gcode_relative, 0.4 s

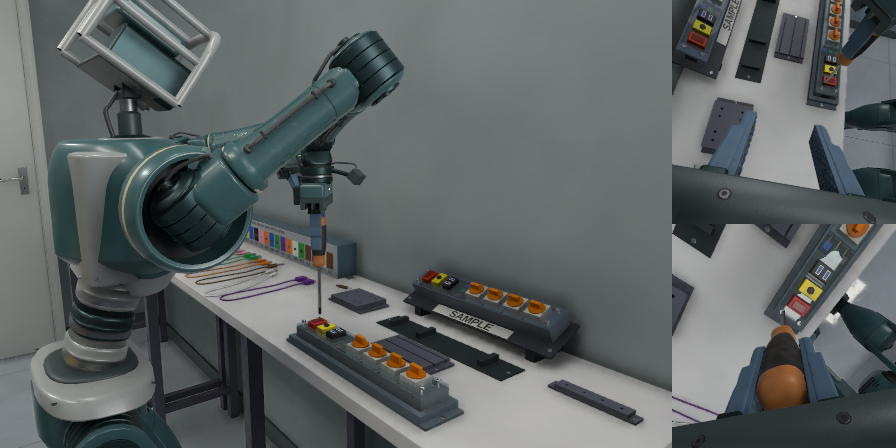R 356 -72 1058, 0 -2 -100, -68 -74 1, 29. L 457 105 1122, 0 -66 -75, -100 1 0, 50. Base. Camera -197 -939 1288, 56 81 -18, 82 -57 -1

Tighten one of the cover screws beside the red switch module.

T1 G91 G1 X1.4 Y0.8 Z0.2 A0.1 B0.2 C47.7 S0.0
